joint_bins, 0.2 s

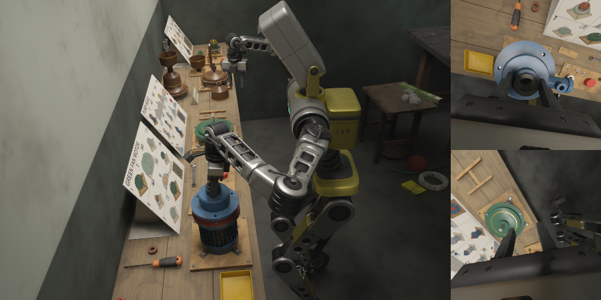R joints 103 88 -81 113 -81 109 -53, 330 -419 282, 0 0 -100, -98 19 0, 44. L joints 107 74 -90 125 95 -96 58, 370 299 263, 16 2 -99, 12 -99 0, 52. Torso joints 389. Base. Camera 195 1229 1064, 11 -81 -57, -99 -8 -8

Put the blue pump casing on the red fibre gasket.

128 128 128 128 128 128 128 101 126 129 127 130 126 130 128 97 128 128 128 128
